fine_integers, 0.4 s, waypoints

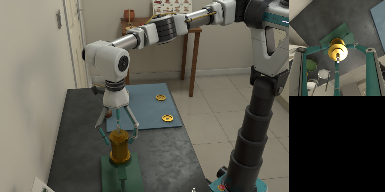R 719 -105 202, -1 0 -100, -100 4 1, 72, tips 0 -42 200, 37 22 200, -37 22 199. Base. Camera 1084 532 831, -51 -68 -53, -80 60 0
71861,-10528,20190,21740,-22648,-91,7233,0,-4225,19952,3696,2181,19959,-3664,2160,19944,0,0,0

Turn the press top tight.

71733,-10408,20224,30336,-8115,-3,7276,0,-4235,19990,3653,2156,19865,-3658,2149,19951,-10,23,-4
